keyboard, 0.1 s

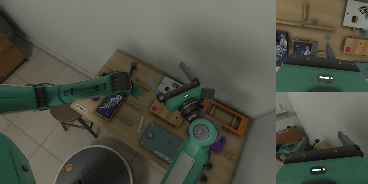R 87 457 270, -42 7 90, 91 4 42, 110. L -28 735 333, 19 94 28, 82 0 -57, 29. Base. Camera 804, -1 91 40, 100 1 0

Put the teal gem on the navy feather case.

L> d6 f4 s1 i2 l1
